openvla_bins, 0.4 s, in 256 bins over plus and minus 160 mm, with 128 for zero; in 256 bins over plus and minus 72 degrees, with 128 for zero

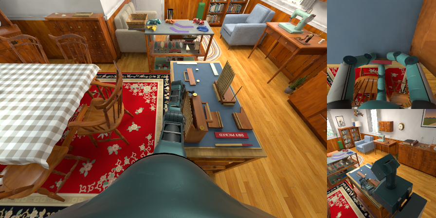R 117 -50 909, 0 59 81, -51 70 -51, 31, tips 0 -24 152, 21 12 152, -21 12 152. Base. Camera 1588, 0 -59 -81

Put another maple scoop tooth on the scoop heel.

128 128 128 128 128 128 39 128 131 128 125 126 128 131 126 128 128 128 128
